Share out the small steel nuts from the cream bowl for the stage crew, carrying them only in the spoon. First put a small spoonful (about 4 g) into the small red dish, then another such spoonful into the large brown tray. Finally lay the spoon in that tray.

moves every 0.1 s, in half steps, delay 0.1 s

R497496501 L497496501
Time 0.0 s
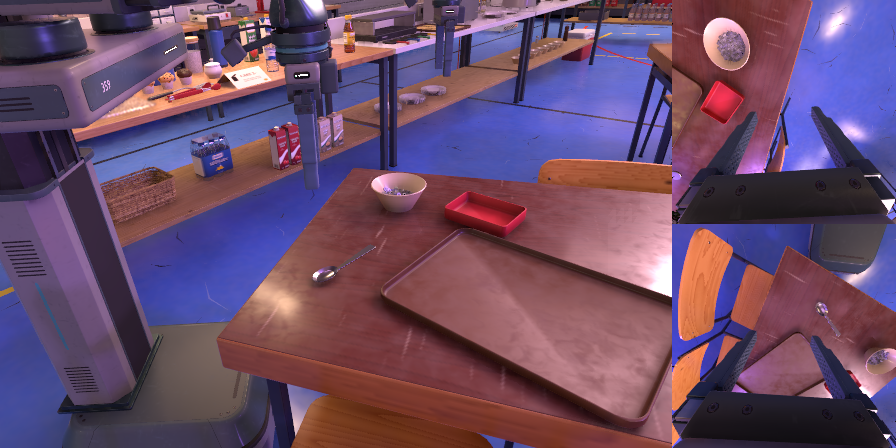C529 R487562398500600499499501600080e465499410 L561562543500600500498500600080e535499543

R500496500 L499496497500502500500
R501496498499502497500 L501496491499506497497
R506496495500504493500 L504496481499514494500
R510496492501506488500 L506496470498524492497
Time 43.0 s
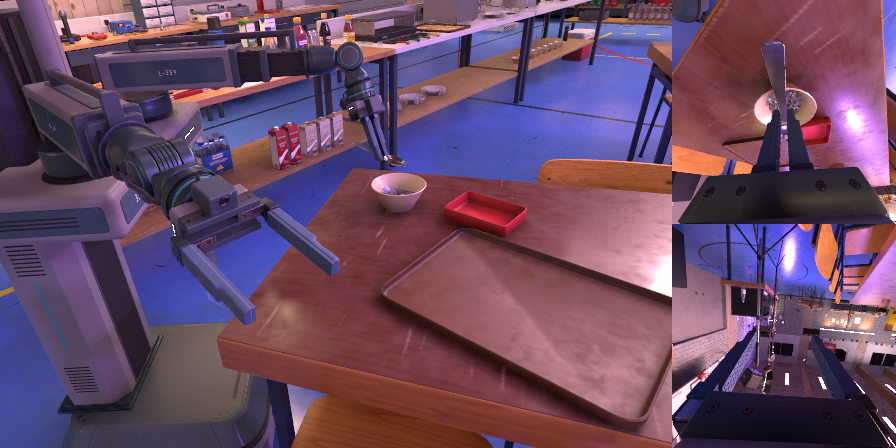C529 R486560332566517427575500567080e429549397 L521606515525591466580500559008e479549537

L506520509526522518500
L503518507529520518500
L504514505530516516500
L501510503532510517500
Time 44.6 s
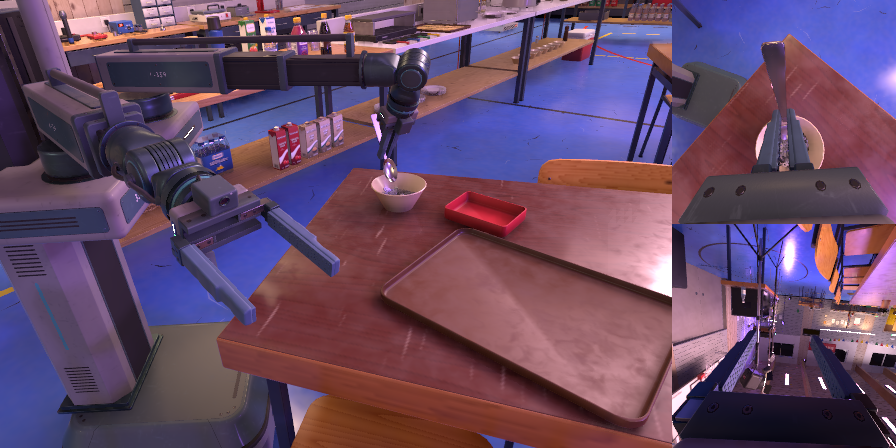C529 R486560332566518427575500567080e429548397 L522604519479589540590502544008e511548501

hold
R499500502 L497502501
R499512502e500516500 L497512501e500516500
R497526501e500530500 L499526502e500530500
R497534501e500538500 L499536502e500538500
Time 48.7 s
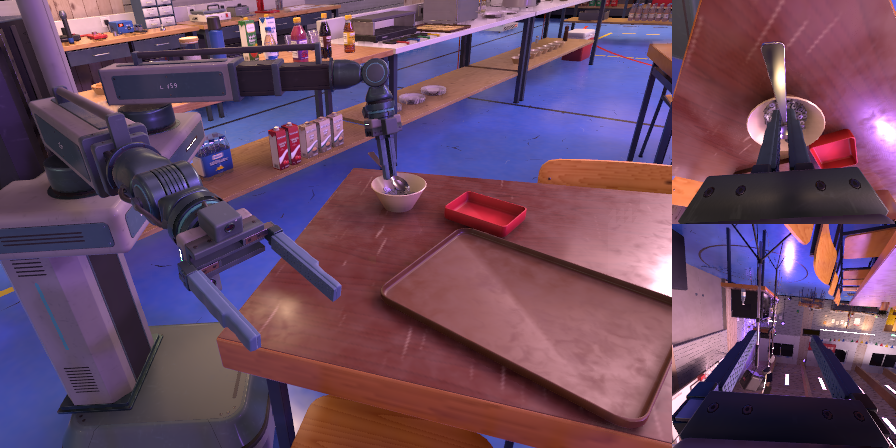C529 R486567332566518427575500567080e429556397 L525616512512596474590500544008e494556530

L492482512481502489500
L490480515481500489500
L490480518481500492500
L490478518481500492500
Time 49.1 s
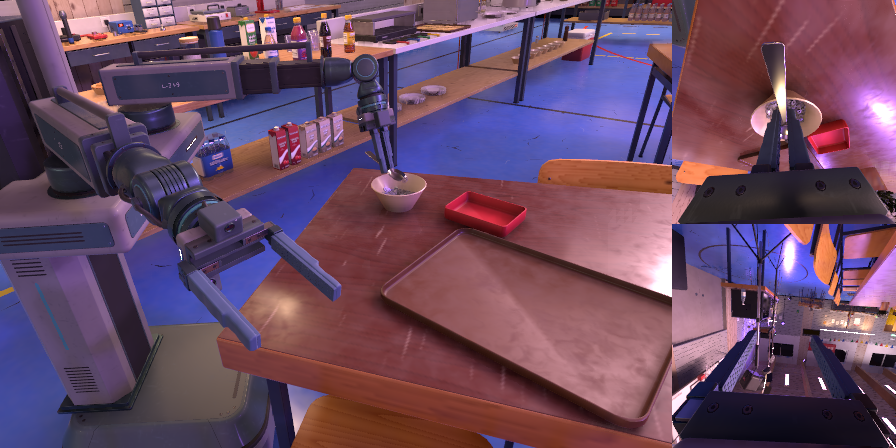C529 R486567332566518427575500567080e429556397 L524613514519590462590500544008e488556538

L491480516484500491500
L492484512487500494500
L495488507492500497500
hold
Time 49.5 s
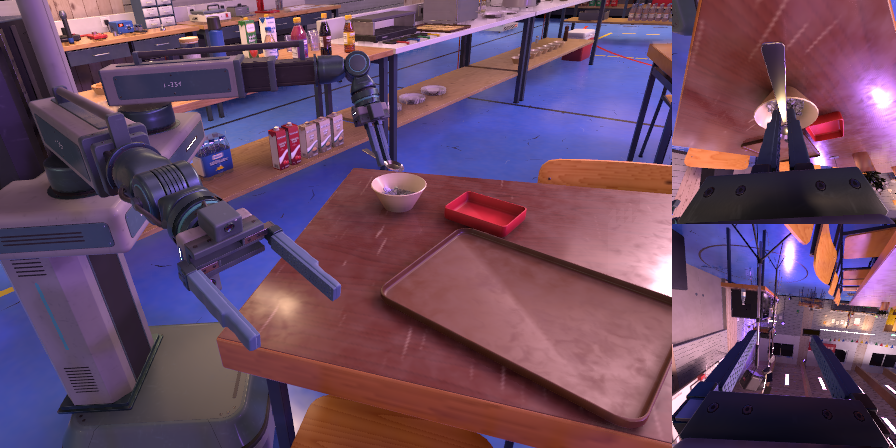C529 R486567332566518427575500567080e429556397 L523609517523585452590500543008e483556546

hold
hold
hold
hold
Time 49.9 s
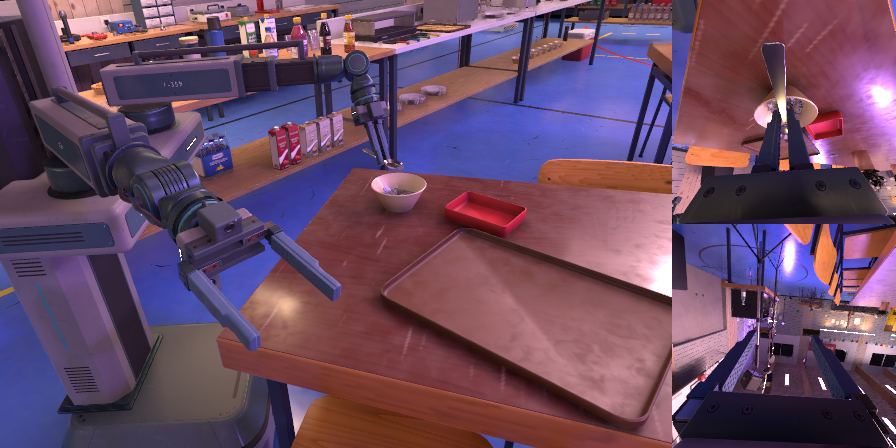C529 R486567332566518427575500567080e429556397 L523609517523585452590500543008e483556546

R499492502 L497492501
R499478502e500482500 L497480501e497482501
R497462501e500466500 L499464502e499466502
R497454501e500458500 L499454502e500458500
R497458501e500462500 L499458502e499462502
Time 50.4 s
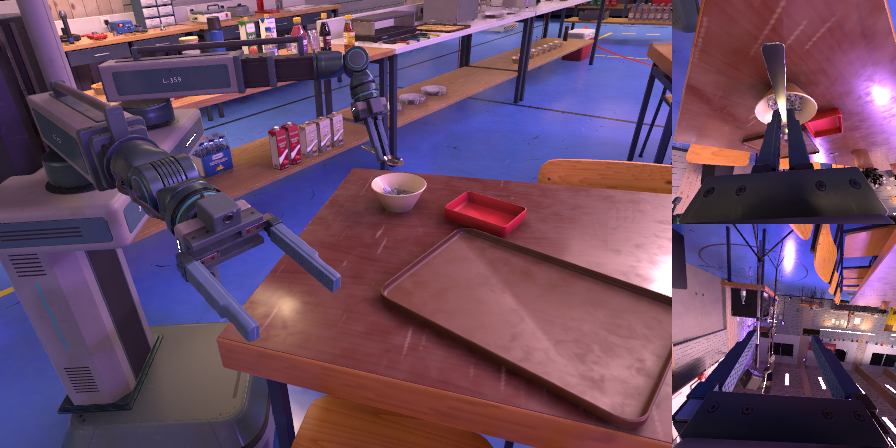C529 R486563332566517427575500567080e429552397 L523605517523585452590500543008e483552546

R499472502e500474500 L497472501e497474501
hold
hold
hold
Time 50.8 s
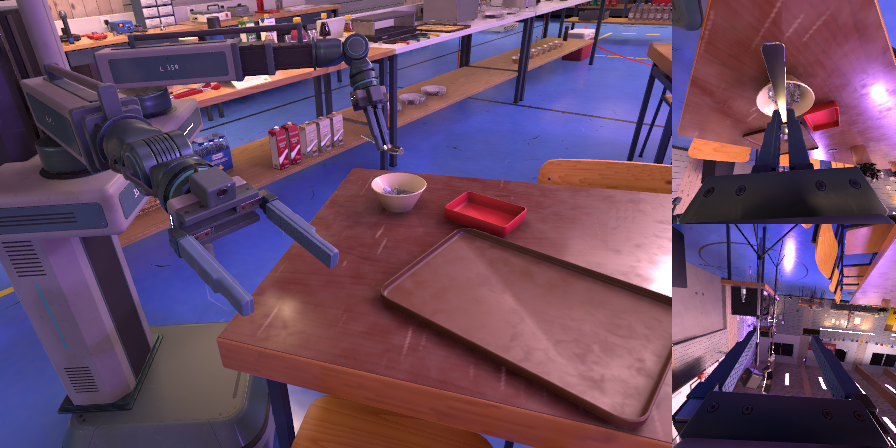C529 R486558332566518427575500567080e429546397 L522600517523585452590500543008e483546546

hold
L499500502
L498502503504500501500
L497508508509500504500
L495512511513500506500
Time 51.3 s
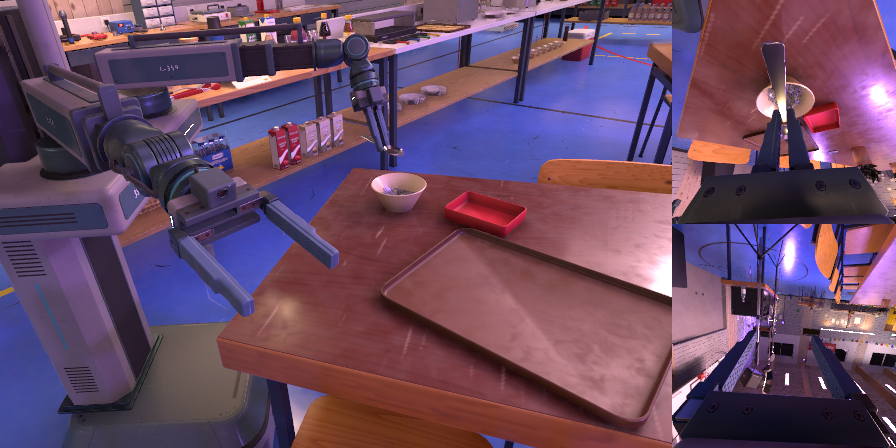C529 R486558332566517427575500567080e429547397 L522600518523586454590500543008e483547546

L494514513514500507500
L494516513517500507500
L494516513519500508500
L493514510518500510500
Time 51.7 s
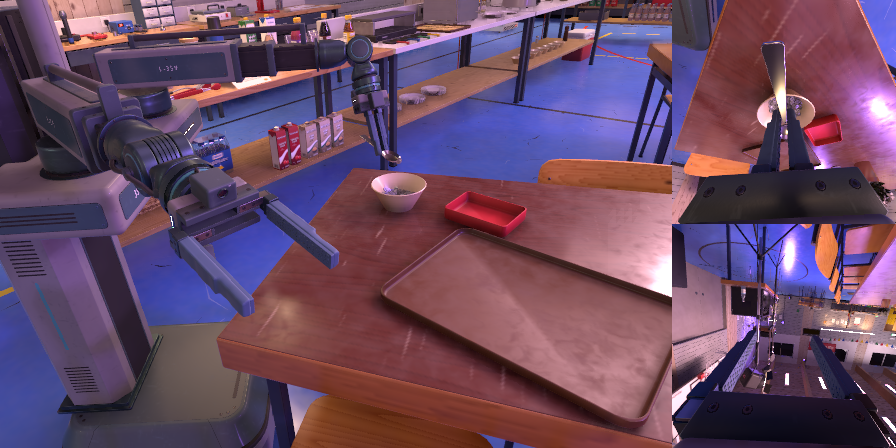C529 R486558332566517427575500567080e429547397 L521604520518592464590500543008e485547543

L493512510516500509500
L494510513517500507500
L494510513519500508500
L496508509518500510500
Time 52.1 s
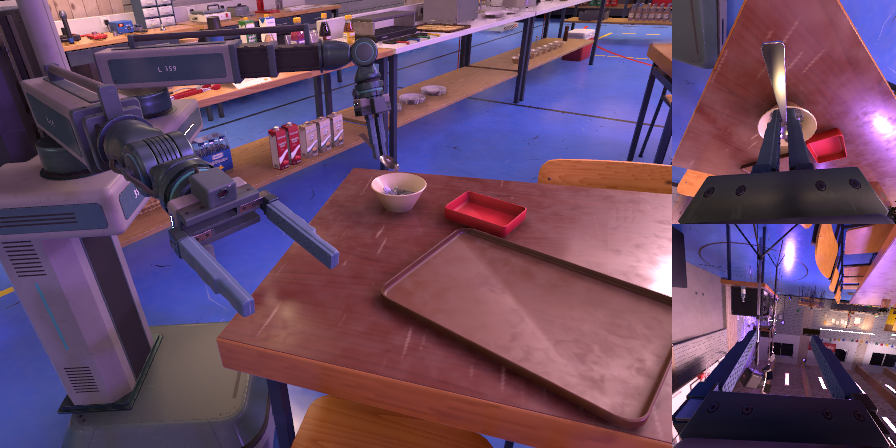C529 R486558332566517427575500567080e429547397 L520607522512596476590500543008e488547539

L496506509516500509500
L495502507513500506500
L495500504509500504500
hold
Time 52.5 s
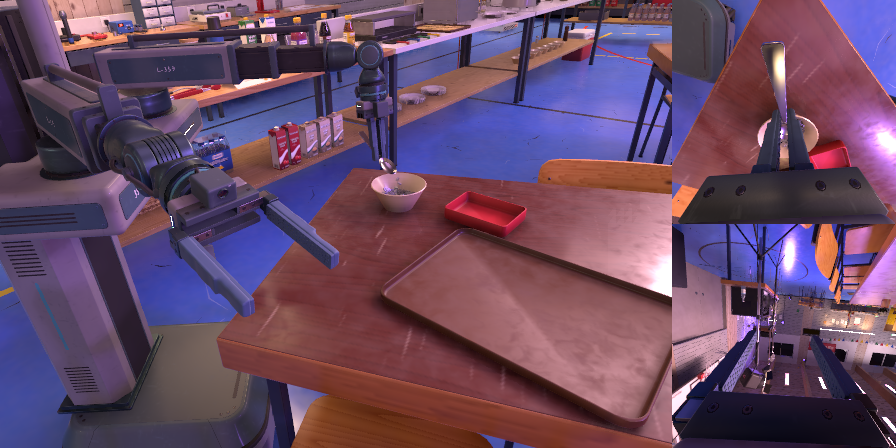C529 R486558332566517427575500567080e429547397 L520609524506599487590500543008e491547534

L498498503502500501500
hold
hold
hold
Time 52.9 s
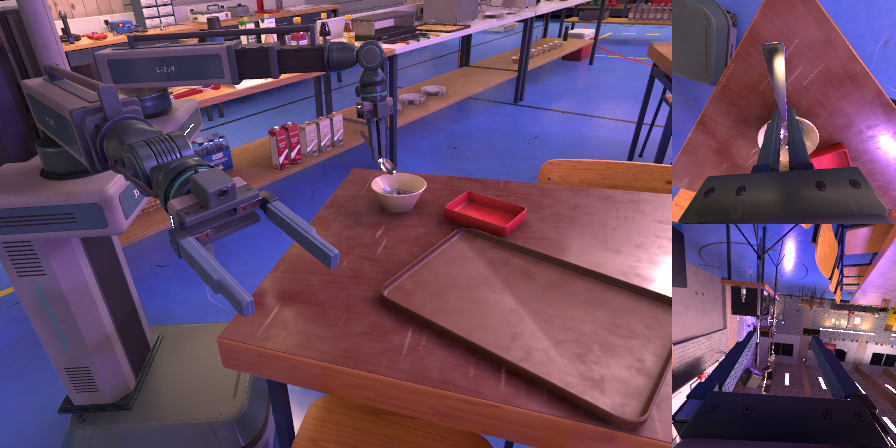C529 R486558332566517427575500567080e429547397 L519609524505599488590501543008e491547533

L500498500504500501500
L500500500509500504500
L501500496518500510500
L502500494525500513500
